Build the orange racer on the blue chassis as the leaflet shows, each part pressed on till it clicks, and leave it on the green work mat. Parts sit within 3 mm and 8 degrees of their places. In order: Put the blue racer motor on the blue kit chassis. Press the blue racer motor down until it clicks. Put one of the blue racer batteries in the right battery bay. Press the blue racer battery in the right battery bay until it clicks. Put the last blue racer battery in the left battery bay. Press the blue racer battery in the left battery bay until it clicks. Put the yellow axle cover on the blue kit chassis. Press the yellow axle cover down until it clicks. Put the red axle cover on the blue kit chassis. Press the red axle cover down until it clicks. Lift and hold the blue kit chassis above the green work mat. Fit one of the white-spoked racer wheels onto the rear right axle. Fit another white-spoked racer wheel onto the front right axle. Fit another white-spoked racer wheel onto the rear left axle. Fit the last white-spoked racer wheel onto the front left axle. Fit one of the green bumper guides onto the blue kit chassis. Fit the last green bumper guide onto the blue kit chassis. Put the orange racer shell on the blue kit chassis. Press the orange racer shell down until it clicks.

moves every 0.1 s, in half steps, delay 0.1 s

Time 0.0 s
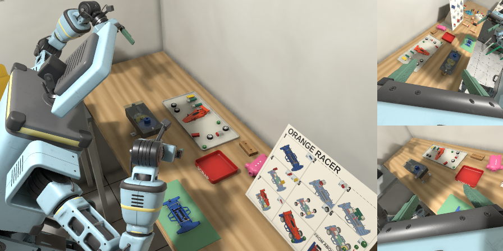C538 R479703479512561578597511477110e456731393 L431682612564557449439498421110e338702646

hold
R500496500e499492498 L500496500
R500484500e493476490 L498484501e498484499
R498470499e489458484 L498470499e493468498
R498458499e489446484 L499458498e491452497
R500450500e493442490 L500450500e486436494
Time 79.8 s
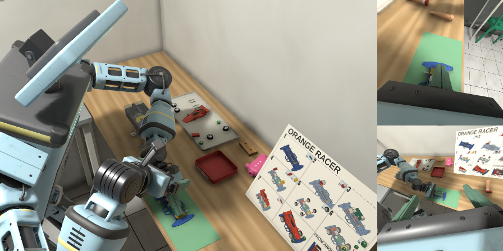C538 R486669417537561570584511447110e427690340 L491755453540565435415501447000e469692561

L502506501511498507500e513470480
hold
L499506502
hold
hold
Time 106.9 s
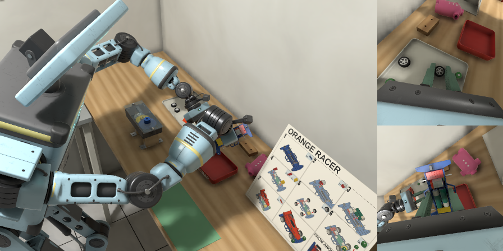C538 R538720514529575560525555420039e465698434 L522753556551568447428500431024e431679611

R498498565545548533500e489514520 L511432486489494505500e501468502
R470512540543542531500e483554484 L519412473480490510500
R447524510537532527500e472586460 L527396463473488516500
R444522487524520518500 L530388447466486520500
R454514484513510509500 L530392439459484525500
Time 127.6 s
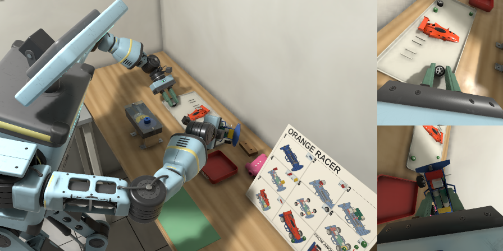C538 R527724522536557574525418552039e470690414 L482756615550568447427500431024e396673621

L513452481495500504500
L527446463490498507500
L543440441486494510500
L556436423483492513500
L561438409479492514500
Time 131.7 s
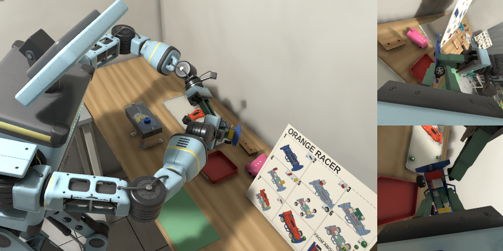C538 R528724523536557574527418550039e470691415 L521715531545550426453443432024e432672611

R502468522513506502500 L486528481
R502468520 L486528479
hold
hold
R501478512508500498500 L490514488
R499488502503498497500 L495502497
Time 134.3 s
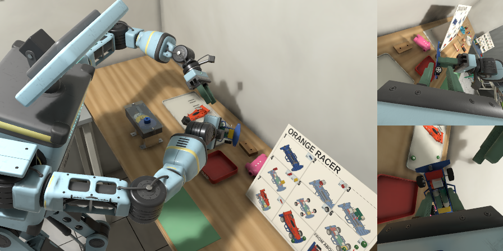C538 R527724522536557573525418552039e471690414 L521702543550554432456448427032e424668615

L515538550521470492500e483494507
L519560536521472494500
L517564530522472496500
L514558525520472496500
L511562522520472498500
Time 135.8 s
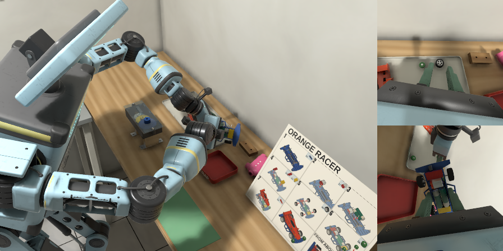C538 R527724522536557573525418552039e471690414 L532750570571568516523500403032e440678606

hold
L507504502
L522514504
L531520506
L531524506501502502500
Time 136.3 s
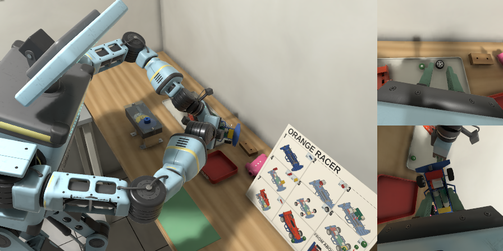C538 R527724522536557573525418552039e471690414 L534752570571568517523500403032e443679604

L524522505
L516518504500500500500
L507516502
L502512499
L502506499
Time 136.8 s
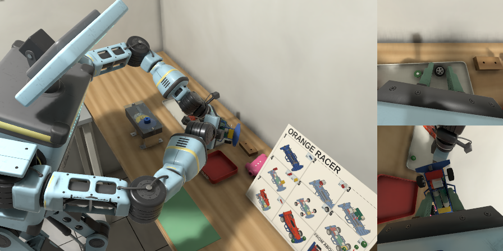C538 R527724522536557573525418552039e471690414 L539757572571569516522500403032e445681601

hold
hold
L501500502500500500491
hold
L498500501
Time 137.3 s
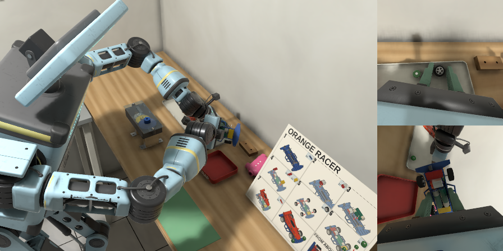C538 R527724522536557573525418552039e471690414 L540757572571569516522500403025e446682601

L498500501500500500497
L500500500
hold
hold
L500492500500500500490e502490499
L500482500500500500490
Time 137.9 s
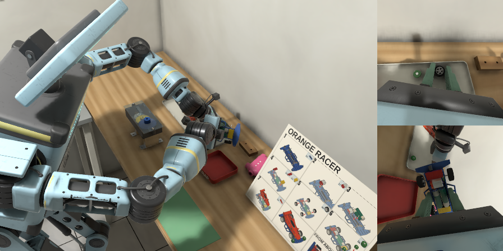C538 R527724522536557573525418552039e471690414 L539757572571569516522500403024e446681601

L500470500500500500490
L498462499
L493450492497504509500
L485446486491510519500
L476450469483520528500
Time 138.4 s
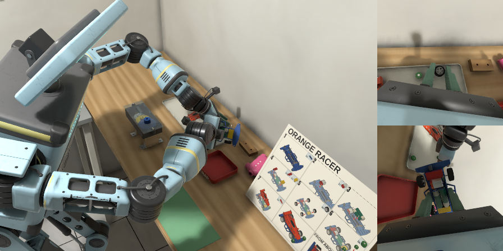C538 R527724522536557573525418552039e470690414 L539749571569571515521500402024e444676603

L467458453476530532500e482474516
L469454436468538526500e478488517
L472444421459544518500e479504514
L482428411454546505500e483518511
L488422410450546494500
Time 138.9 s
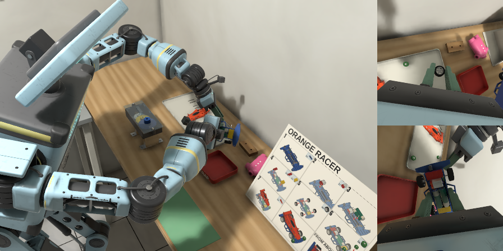C538 R527723522536557573525418552039e471690414 L531734557550583477494477403024e439671607

L497418418451540483500
L505416424455532476500
L509434437464524477500
L510456449474516483500
L507476467484508488500
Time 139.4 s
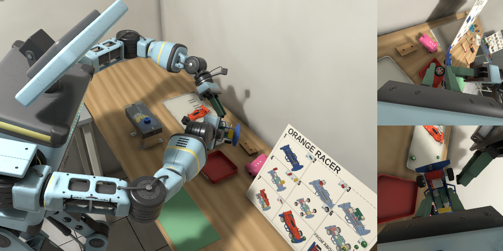C538 R527724522536557573525418552039e471690414 L531712534545555429456445429024e439678607

hold
hold
hold
L503502497
L518502484501502504500
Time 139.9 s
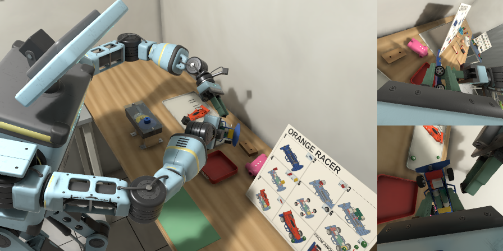C538 R527724522536557573525418552039e471690414 L532710531545550426452444433024e439679607

L532500474504504505500
L538500472
L533500478
L519502486
L508504491
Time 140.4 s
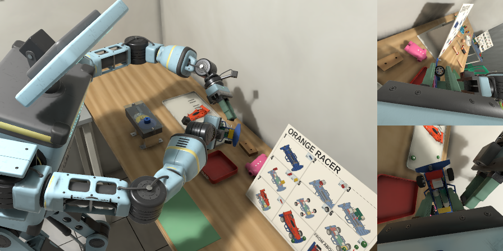C538 R527724522536557573525418552039e471690414 L540711525542552426452443433024e448679600

L502508491
L498512492
L496512493
L496510495
L496508495
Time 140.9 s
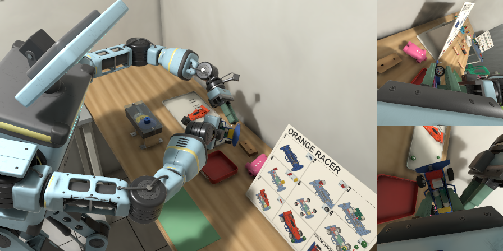C538 R527724522536557573525418552039e471690414 L540713523543552426452443433024e448680599

L496508495
L499506496
hold
hold
R502492506501498496500 L496510493
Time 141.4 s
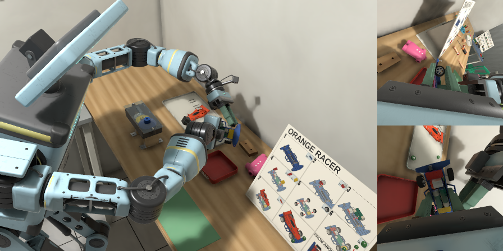C538 R527724522536557573525418552039e471690414 L540714522543552426452443433024e448681599

R505486511502496493500 L494520487
R506478515503492491500 L491526484
R508470519504490486500 L487532479
R508466519504490484500 L484534475
R506464521503490482500 L480536475
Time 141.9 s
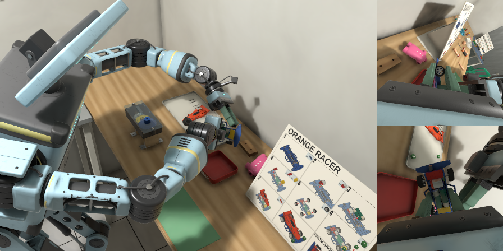C538 R529724522536558573523418553039e471690415 L541715522547550427453444432024e448682599

hold
R504464522506490486500
hold
hold
R500474513507498494500 L485518484
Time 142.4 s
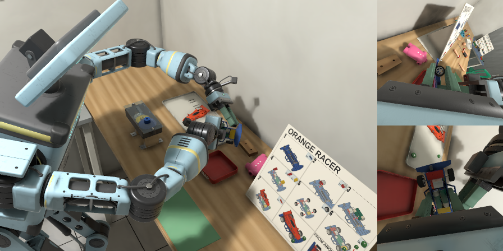C538 R529724522536558573521418554039e471690415 L541715522548549427453445432024e447682599

R493484506506502500500 L490502495
R494494502503502503500 L496494501
R498500499501502504500 L502490506
R499504496 L504490505
hold
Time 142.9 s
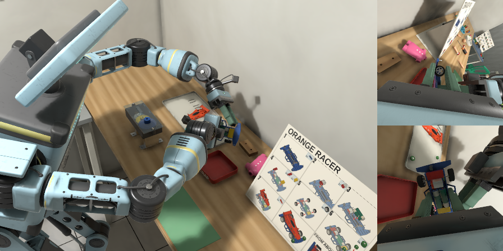C538 R527723523536557574525418551039e471690415 L540714522542552426452444433024e448681599

L504492505
hold
L504492505498498501510
L504492505498498501508
L501496504500500500500
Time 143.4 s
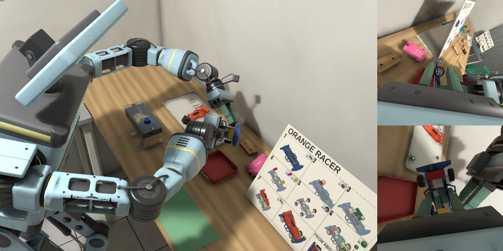C538 R527724522536557574525418552039e471690415 L540713523543552426453443433034e448680599

hold
R499502498501502502500 L501498502
R495508491502510514500 L500490506
R490516480505520530500 L498478515500500500493
R483520472507532544500 L493464527503498503500e489472514
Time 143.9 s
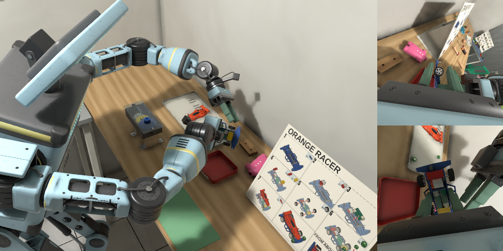C538 R526726520535560572538421548039e470691413 L540711525543552426452443433025e448679600

R481524464505540553500 L487452541509494508500
R479524463506544555500 L480444560518482518500
R478526461506546555500 L476448576525468528500
R477522459505548553500 L474474581529460529500
R477520457503550553500 L473508579531456528500
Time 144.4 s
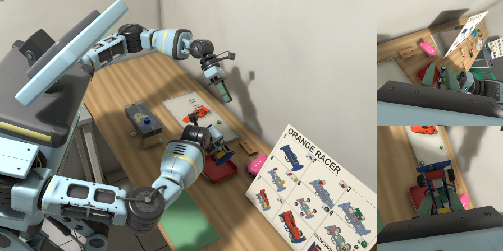C538 R520732510529573562586452517039e469695408 L534699542545571446479450416025e441665606

R477522457502554549500 L479536569532454524500
R475520459502554548500 L484552559531452520500
R474518455501556546500 L487560548529450514500
R474518455498558544500 L490562543530450510500
R476518453498558542500 L493562540531450506500e525492480
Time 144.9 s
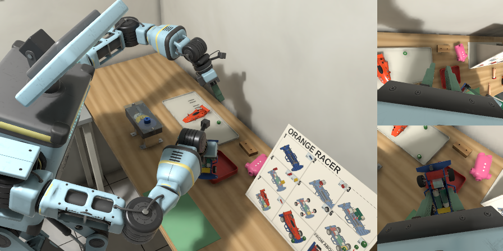C538 R514737499523584550596490472039e468697403 L530711556546588486523473406025e440662606

R474516454497560540500 L494562537532448501500
R473514452497562538500 L494562537530448495500
R473514452494562535500e496502480 L494568537529450492500
R473510452493564533500 L496570537531452487500
R473508450493566531500 L496574537531452485500
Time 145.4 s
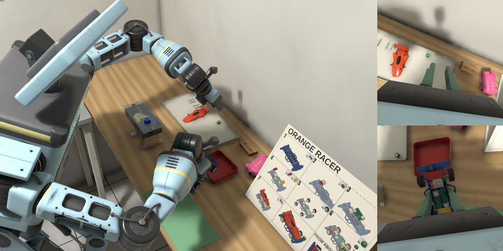C538 R507741486515592535563518424039e466699398 L528728567543584533565497424025e448663600

R473510450492566529500 L498576536528458481500
R473510450491566526500 L498574534523466481500e536542458
R471510450488568524500 L498564528515478487500
R470510448488568522500 L500546521508490493500
R472514448487568519500 L500524513
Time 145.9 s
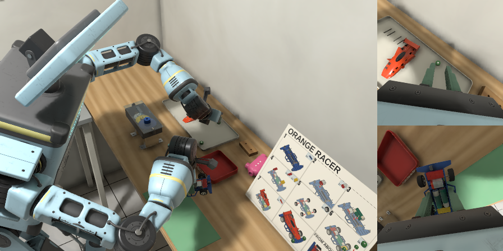C538 R499744471508598518500519402039e464701392 L528747575539568563585500447025e458673590

R472518448486568515500 L501508502
R473522452487564512500
R475526457488556510500
R482530466490544507500
R487532477493532504500
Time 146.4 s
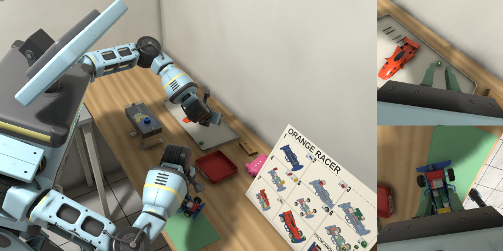C538 R492750458502600503444504417039e461706387 L528749576539567563585500448025e458675589

R493532490497516503500
R499526496498504501500
R500522500
R501518502
R501512502
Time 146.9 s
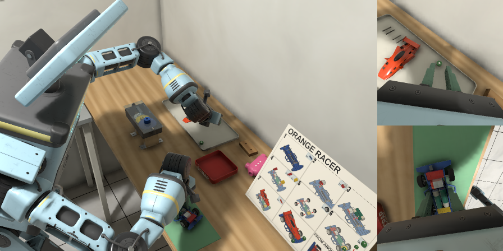C538 R491758456501600500435500424039e458710387 L528749576539567563585500448025e458675589

R500508500
R500506500
R500508500
hold
L500500500
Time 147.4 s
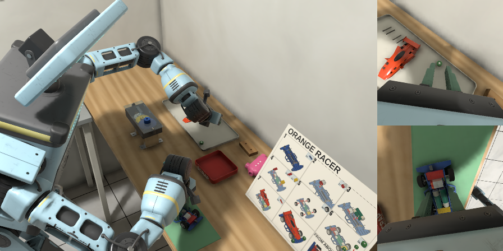C538 R491759456500600500435500424039e458710387 L528749576539567563585500448025e458675589

hold
hold
L511512516
L519522528
L519526530
L516524525
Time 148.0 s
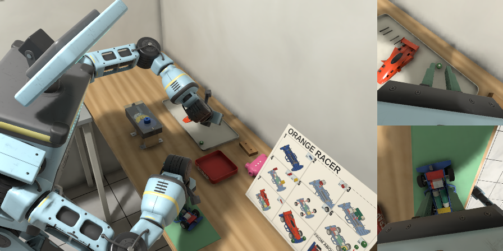C538 R491759456500600500436500424039e458710387 L530752580539567563585500448025e458677589

L511522516
L507516508
L503512503
L501508504
L501504502
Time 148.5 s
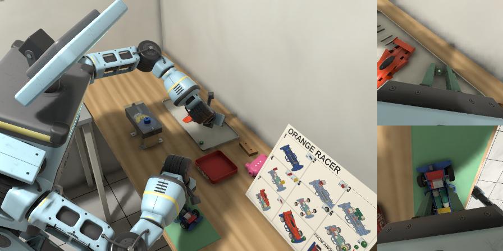C538 R491759456500600500435500424039e458710387 L532757583539567563585500447025e458680588

hold
L500500500500500500489
hold
hold
L502500499500500500497
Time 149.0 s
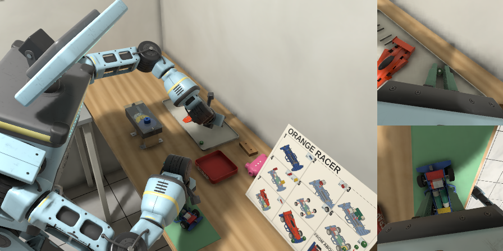C538 R491759456500600500435500424039e458710387 L532757584539567563585500447016e458680588

hold
hold
L500500500
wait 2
L500492500500500500492
L500482500500500500492
L500470500500500500492
L501462496498502501500
